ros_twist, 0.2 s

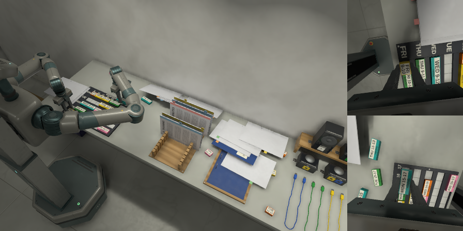R 573 -262 115, 0 0 -100, -100 0 0, 35. L 334 45 64, 0 1 -100, 100 0 0, 35. Base. Camera -301 -1143 1387, 56 29 -77, 48 -88 2

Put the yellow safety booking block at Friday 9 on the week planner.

right_twist: {linear: {x: 0.000, y: 0.002, z: -0.136}, angular: {x: 0.00, y: 0.00, z: 0.00}}
right_gripper: {position: 0.025}
left_twist: {linear: {x: 0.005, y: 0.001, z: -0.018}, angular: {x: 0.00, y: 0.00, z: 0.00}}
left_gripper: {position: 0.000}
cmd_vel: {linear: {x: 0.000, y: 0.000}, angular: {z: 0.00}}
